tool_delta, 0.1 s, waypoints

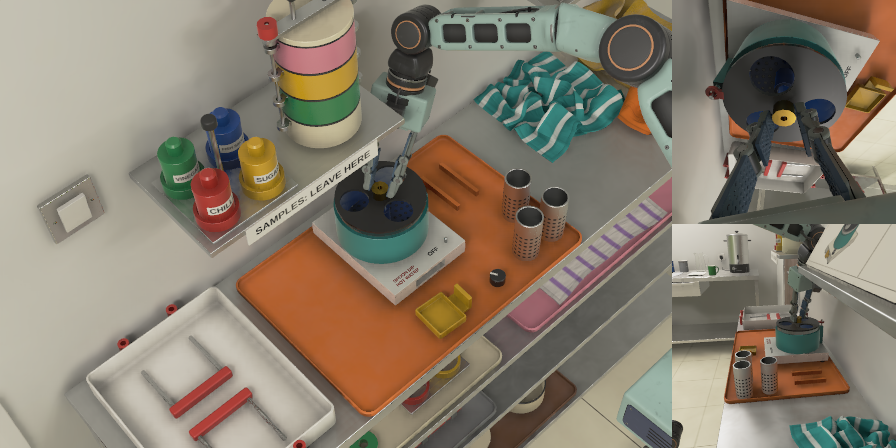R -17 1306 1125, -25 92 -30, 92 12 -38, 30. Base. Camera 1474, -6 78 62, 100 7 0

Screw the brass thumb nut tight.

R498503499523498569498 B501500500
